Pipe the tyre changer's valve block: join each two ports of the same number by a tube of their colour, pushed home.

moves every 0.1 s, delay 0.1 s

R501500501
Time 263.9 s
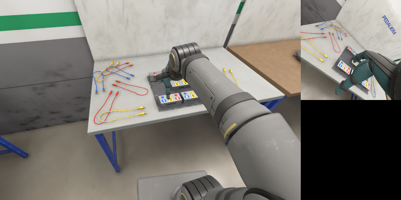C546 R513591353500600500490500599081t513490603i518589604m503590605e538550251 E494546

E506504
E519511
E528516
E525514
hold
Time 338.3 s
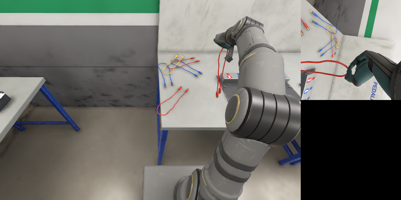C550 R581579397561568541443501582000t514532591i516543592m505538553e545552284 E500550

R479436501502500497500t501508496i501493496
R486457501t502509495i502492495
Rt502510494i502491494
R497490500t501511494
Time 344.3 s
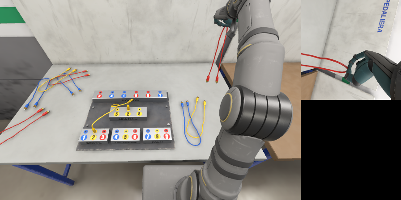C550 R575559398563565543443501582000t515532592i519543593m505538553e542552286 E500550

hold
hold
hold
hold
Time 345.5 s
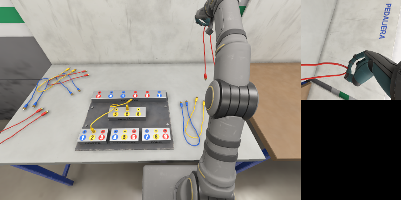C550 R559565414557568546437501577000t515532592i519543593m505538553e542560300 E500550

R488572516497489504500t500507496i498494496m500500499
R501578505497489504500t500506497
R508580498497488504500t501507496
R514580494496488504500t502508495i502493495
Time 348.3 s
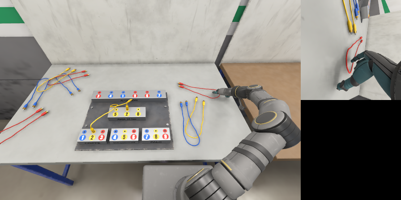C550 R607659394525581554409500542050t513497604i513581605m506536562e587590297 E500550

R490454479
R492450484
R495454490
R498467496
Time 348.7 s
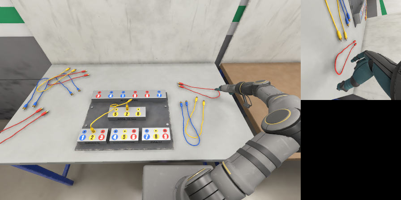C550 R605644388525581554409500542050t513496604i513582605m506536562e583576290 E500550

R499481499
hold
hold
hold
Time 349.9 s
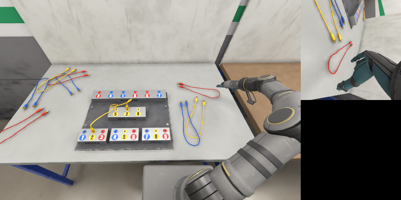C550 R604639388525581554409500542050t513496604i513582605m506536562e582574289 E500550

hold
R489502498495510503500
R479505496490519506500
R471506493487528509500
R470507492486532510500
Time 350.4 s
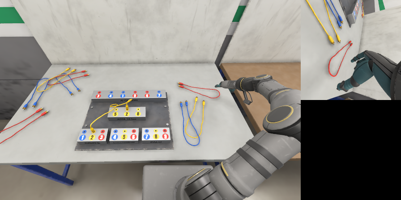C550 R601640387527584546414500551050t513496604i513582605m506536562e580572289 E500550

R471506493487534512500
R473505493487534513500
R475504494488535514500
R476504494489534515500
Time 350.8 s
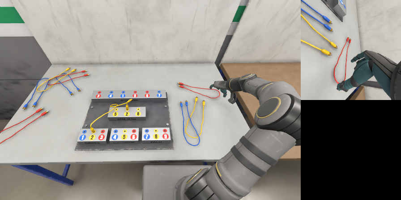C550 R592642384528593523437500578050t513496604i513582605m506536562e570564290 E500550

R477504494491535516500
R478504494493534517500
R479503494495535517500
R480503494496534518500
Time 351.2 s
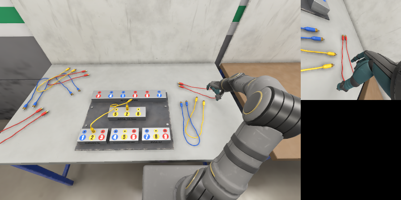C550 R584644381515599504474500597050t513496604i513582605m506536562e560559292 E500550

R480503493498534518500
R481503493499534519500
R481504492501535519500
R481503492502535519500
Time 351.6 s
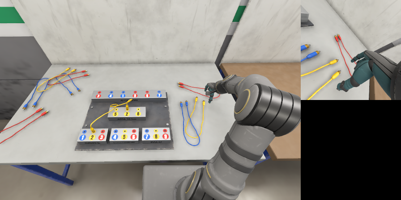C550 R577645379496600501510500599050t513496604i513582605m506536562e554557291 E500550

R481503491504535518500
R481503491506534517500
R480503490508534517500
R480504489509534516500
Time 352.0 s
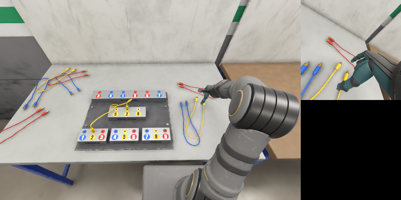C550 R571646377481598509541500591050t513496604i513582605m506536562e550555289 E500550

R480504488510534515500
R479504488511534514500e500493485
R479505487513534513500e502495487
R478505486514534512500e500496490
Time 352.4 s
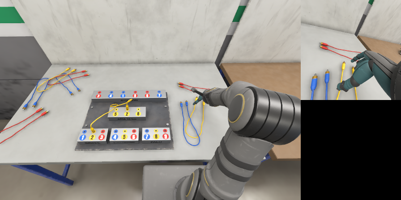C550 R564647374472591531574500567050t513496604i513582605m506536562e548552284 E500550

R476505486515534510500e495497496
R474504486516534509500
R473505485517534507500
R472506484517534506500
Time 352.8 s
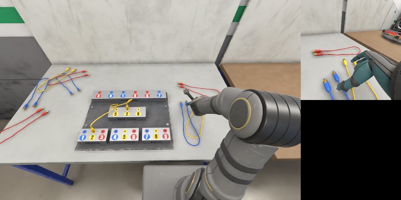C550 R556648370479581555593500536050t513496604i513582605m506536562e546551284 E500550

R469509485518534504500
R468513487517532502500
R474519494512524501500
R483522501507514500500
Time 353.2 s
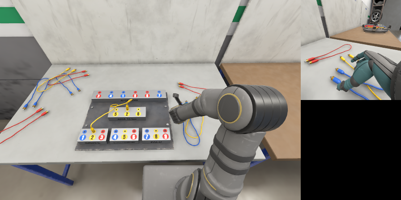C550 R548651367496570571600500506050t513496604i513582605m506536562e544554290 E500550

R492518504
hold
hold
hold
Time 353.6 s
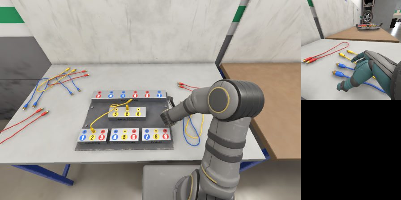C550 R546656367502567574600500497050t513496604i513582605m506536562e544560300 E500550

hold
hold
hold
R501499501
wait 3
Rt500502499i500498498
Rt500506496i500491490
Rt500512489i500488487
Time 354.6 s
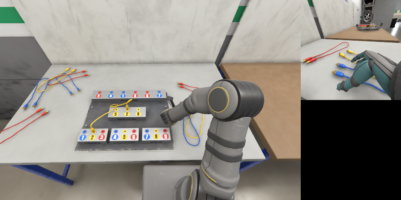C550 R546656368502567574600500497049t513497604i513581605m506536562e544560300 E500550

Rt500511487i500490488
Rt500510490i500491494
Rt501509495i501491498
Ri500496500
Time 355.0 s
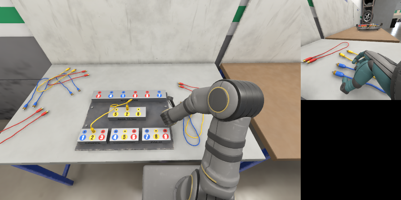C550 R546656368502567574600500497028t513511592i513566592m506536562e544560300 E500550

Rt501505499i501496500
hold
hold
Ri500499500
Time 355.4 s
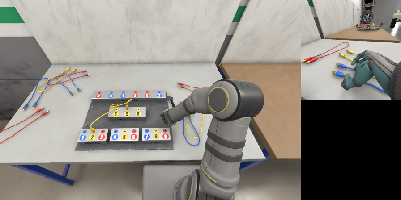C550 R546656368502567574600500497019t514517590i514561592m506536562e544560300 E500550

Rt500501500
Rt500499501
Rt499501500i500497499
R501500502i500501500
R501504509t500501500i500501500
R501508518500499500500
R501514523500498500500
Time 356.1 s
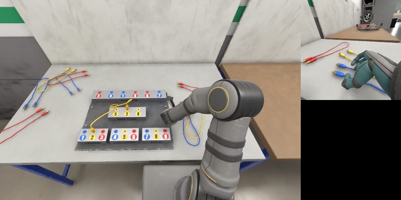C550 R546656368502567574600500497018t513518590i514560591m506536562e544560301 E500550

R501517524500497500500
R501519518
R501518511
hold
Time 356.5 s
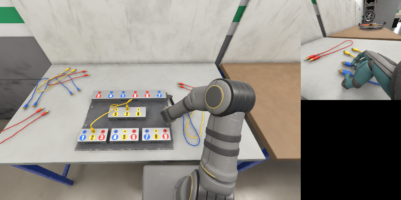C550 R546661375500567574600500500018t514518591i514561591m506536562e545565306 E500550

hold
R501503500
Rt500503500i500497500
Rt500505500i500495500
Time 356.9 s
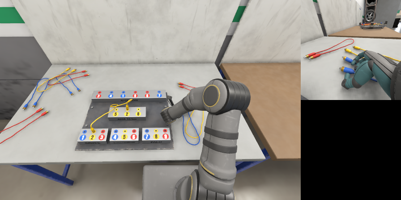C550 R546663376500567574600499500018t514518591i514561591m505536562e545568309 E500550

hold
Ri500495500
Ri501495500
Rt501501500
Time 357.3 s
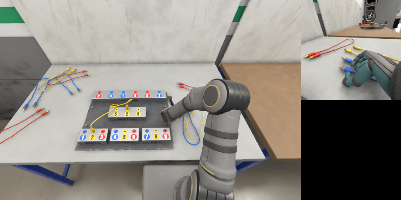C550 R546664376500567574600499500012t514522591i514557591m505536562e545568309 E500550

Rt501502500i500501500
Rt501503500
Rt500503500
Rt500503499
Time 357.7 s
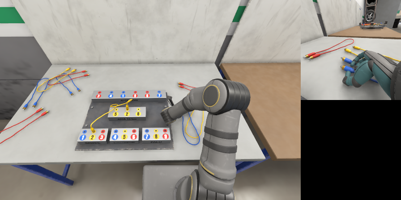C550 R546664376500567574600499500009t515524591i514557591m505536562e545568309 E500550

hold
Rt500502500
Rt500502500
hold
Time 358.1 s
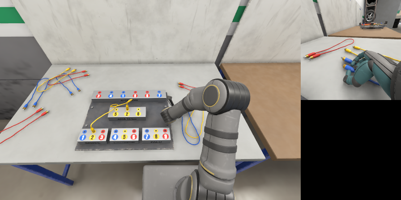C550 R546664376500567574600499500007t515527590i514557591m505536562e545568309 E500550

hold
hold
Rt500497500i500499500
Rt500501498i501496498m500500499
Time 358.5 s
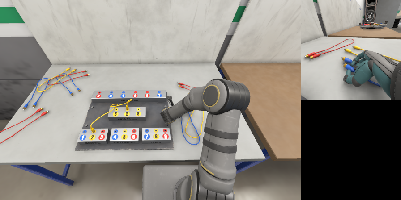C550 R546664376500567574600499500006t515528591i514557591m505536562e545568309 E500550

Rt500506497i501492497m500500497
Rt501510495i502489496
Rm500500497
Rm500500497
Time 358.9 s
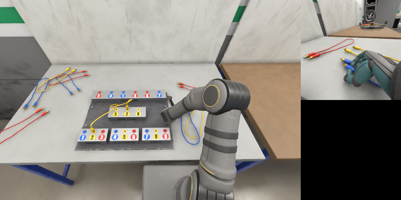C550 R546664376500567574600499500002t515530589i515553590m505536560e545568309 E500550

R499500501t501508496i501492497
R499491501m500500497
R499481501t501508496i501491496e502488487
R500468500t501509496m500500497
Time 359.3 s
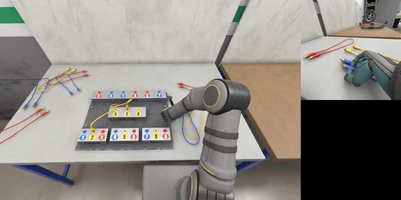C550 R546663376500567574600500500001t515531589i515552590m505536557e545567308 E500550

R501462500
R501469500
R500481500i502490496m500501499
hold
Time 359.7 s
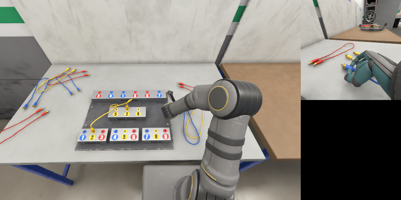C550 R546653376500567574600500500001t515531589i515552590m505536554e545561301 E500550

hold
hold
hold
hold
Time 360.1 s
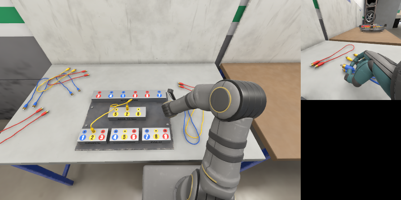C550 R546651376500567574600500500002t515531590i516552591m505537553e545560300 E500550

R501513500
R501527500
R501536500
R501536500t501508496i501492496
R500525500t500503499i500497499
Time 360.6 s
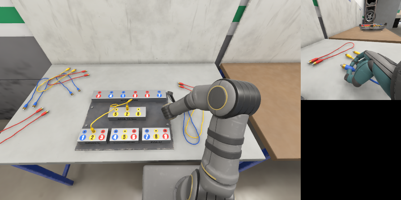C550 R546659376500567574600500500002t515531590i516552591m505537553e546565306 E500550

Rt500499500i500501500
Rt500498500
Rt500497500i500502500
Rt500497500i500503500
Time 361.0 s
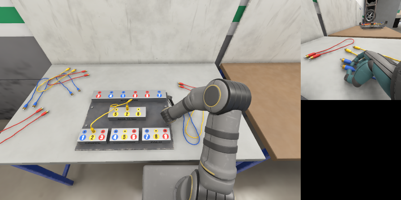C550 R546663376500567574600500500003t515529590i515552591m505537553e546568308 E500550

Rt499493501i499507500m500500501
Rt499491501i498510500m500499505
Rt499492501i498511500m500500505
Ri498509500m500500505
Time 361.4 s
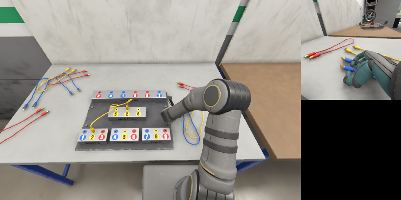C550 R546664376500567574600500500012t514523590i515558591m505537555e546568309 E500550

R500499498m500500505
R501492490i498503500
R501484482i499500501m500500504
R501478476i499498501m500500503
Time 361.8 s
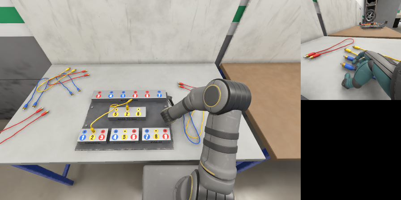C550 R546663375500567574600500500020t514519591i513566591m505537561e546567308 E500550

R501478476i500495500m500500501
R501484483i501495500
Rm500500499
R500496497
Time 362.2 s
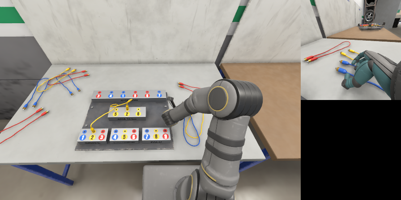C550 R546657369500567574600500500019t514518591i513563592m505537563e544561301 E500550

hold
hold
hold
R503505508500502500500
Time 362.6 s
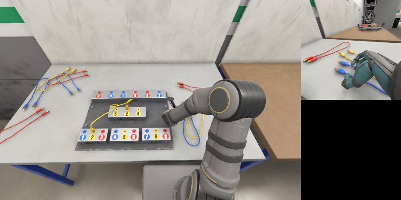C550 R546656368500567574600500500018t514519591i514561592m505537562e544560300 E500550

R505510517500503500500
R507516523500505500500
R507519524500505500500
R506520517
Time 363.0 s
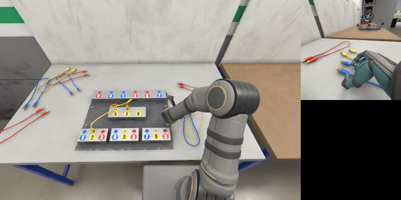C550 R548660373503567574600500496018t514519591i514561592m505537562e545564305 E500550

R504519510e506518518
R502513505
R501508502
hold
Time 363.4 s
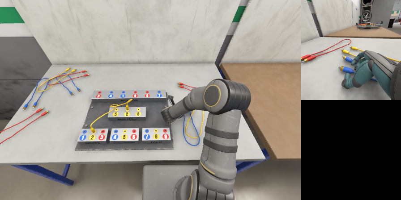C550 R549664376505567574600499494018t514519591i514561591m505536562e546569310 E500550

Rt500503500i500495500
hold
hold
Rt500503500i500501500
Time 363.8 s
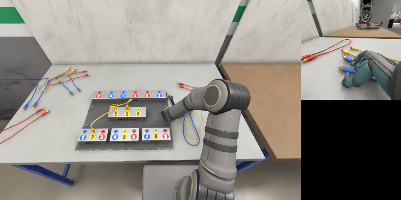C550 R549664376505567574600499494014t515520591i514559592m505536562e546569310 E500550

hold
Rt500503500
Rt500503500
hold
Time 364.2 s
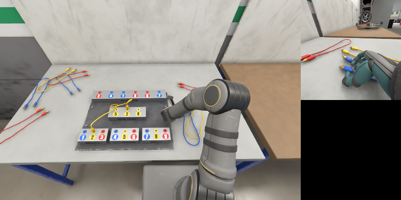C550 R549664376505567574600499494013t515523591i515560591m505536562e546569310 E500550

Rt499503499
hold
hold
Rt500501500
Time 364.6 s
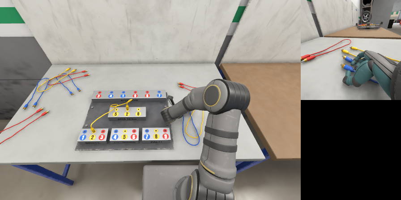C550 R549664376505567574600499494010t515525590i515560591m505536562e546569310 E500550

Rt500501500
hold
Rt500499499i500497499
Rt500503498i500493498m501500498
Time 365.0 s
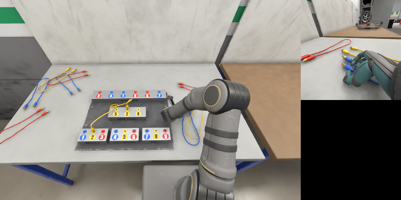C550 R549664376505567574600499494009t515526590i515560591m505536562e546569310 E500550

Rt500507496i501490496m501500497
Rt501509496i501490496
Rt501508497i501491497m500500497
hold
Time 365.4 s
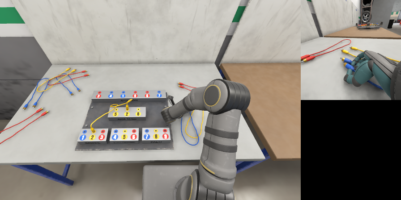C550 R549664376505567574600499494003t515530588i515554589m505537560e546569310 E500550

R499498501m500500497
R499489502i501492498
R499476502t500507497
R499464501t500508497i501492497m500500497
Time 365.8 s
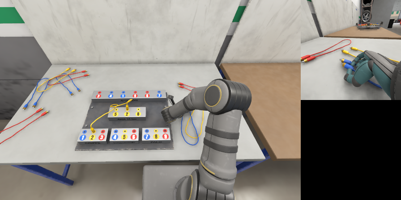C550 R549663376505567574600499494002t515531588i515553590m505537557e546568309 E500550

R500464500t500505499i501495499
R500475499t500502500i500497500
R500487500m500500498
Rt501503499i501496499
